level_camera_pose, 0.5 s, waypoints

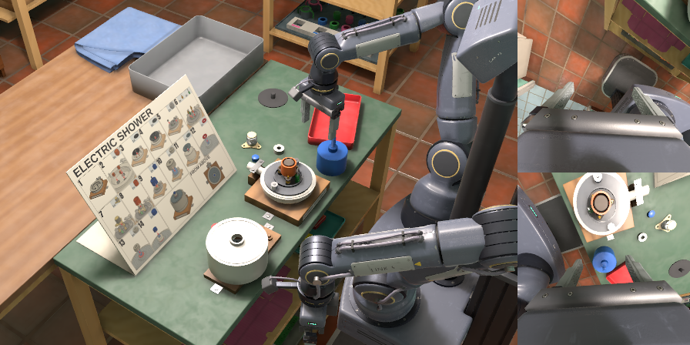R 149 1096 1261, -1 100 0, -69 -1 72, 80. L 104 1165 721, 0 100 0, 14 0 99, 110. Base. Camera 1277, 0 71 71, 100 0 0
R537774565499600500431499572080 L526791430500600500514500599110 B500500500

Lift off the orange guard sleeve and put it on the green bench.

R519781549500600501507499600062
